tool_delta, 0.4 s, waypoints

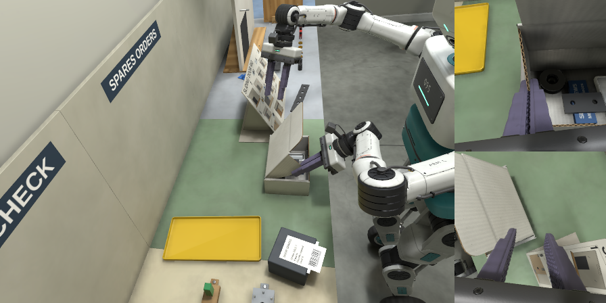R 83 607 905, -22 93 -28, -76 1 65, 44. L 128 780 681, -76 65 12, 11 -5 99, 2. Base. Camera 891, -10 69 72, 99 14 0

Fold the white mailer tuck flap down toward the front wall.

R537460522513489470526 L500500501500500500498 B500500500
